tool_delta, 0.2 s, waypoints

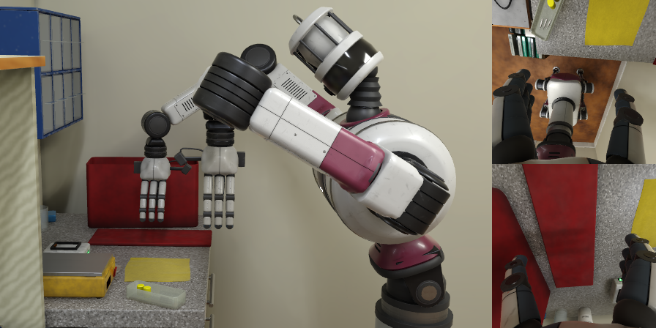R -234 429 1545, 0 100 -2, 3 -2 -100, 126, tips 0 -84 140, 23 82 142, 0 82 142, -23 82 142. L -50 343 1234, 0 100 0, -4 0 100, 126, tips 0 76 145, 23 -74 147, 0 -74 147, -23 -74 147. Camera 516, 0 19 98, 100 -3 0

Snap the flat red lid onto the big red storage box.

R500500515500501500500t500500500i500501500m500501500r500501500 L502500503500500500500
